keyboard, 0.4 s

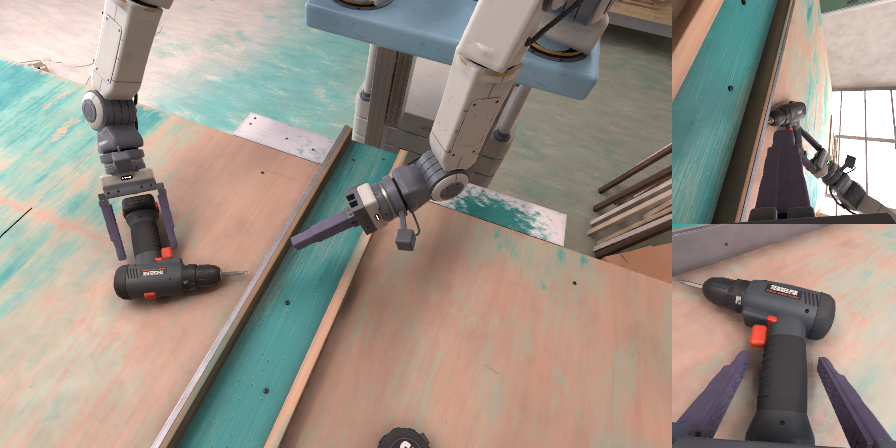R -313 636 381, 21 69 -69, -93 -9 -37, 76. L -33 547 345, -88 39 -28, -37 -92 -12, 0. Camera 659, 4 82 57, 100 -4 0

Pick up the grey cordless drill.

R> d1 f1 s1
